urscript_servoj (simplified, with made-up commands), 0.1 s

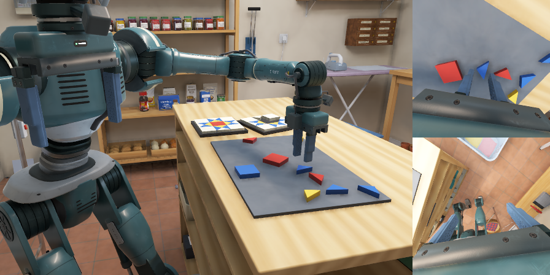R joints 129 55 -102 117 -61 98 -118, 355 -217 253, 0 0 -100, 0 -100 0, 110. L joints 79 50 -78 84 -97 93 88, 522 308 57, 0 0 -100, 82 -57 0, 34. Torso joints 403. Base. Camera 725 -475 376, -51 79 -33, 84 54 -2
right: servoj([2.2564, 0.9557, -1.7735, 2.0491, -1.0571, 1.7138, -2.0510])
right: rq_move(0)
left: servoj([1.3816, 0.8786, -1.3604, 1.4735, -1.6995, 1.6235, 1.5401])
left: rq_move(177)
set_torso([0.403])
set_base([0.000, 0.000, 0.0000])

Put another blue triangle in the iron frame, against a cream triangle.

right: servoj([2.2561, 0.9549, -1.7736, 2.0484, -1.0571, 1.7137, -2.0509])
left: servoj([1.3589, 0.8769, -1.3674, 1.4686, -1.7114, 1.5968, 1.5378])
set_base([0.000, 0.000, -0.0005])
